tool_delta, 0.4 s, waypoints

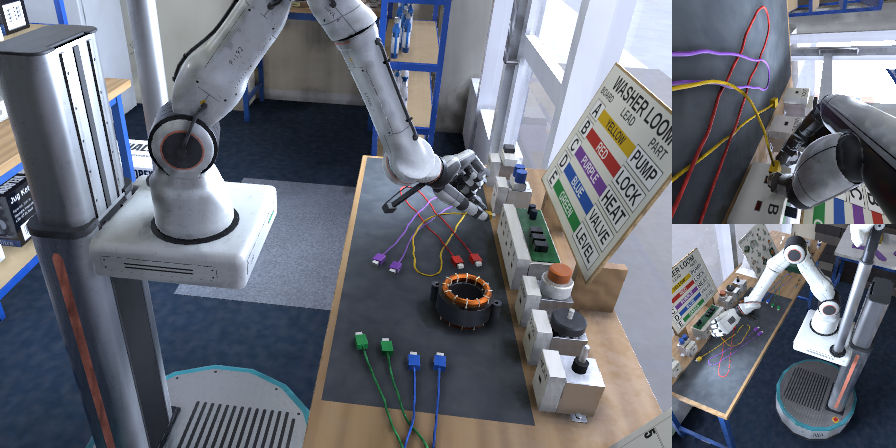R 355 631 1110, 77 63 -6, 12 -4 99, 4, tips 22 49 176, 23 84 178, 10 64 89, -15 61 79, -31 59 72. Base. Camera 1555, 1 52 85, 100 -3 0

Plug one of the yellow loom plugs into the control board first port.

R509501519499500499496t503523492i503478492m500500500r500500499l501500501 B500500500
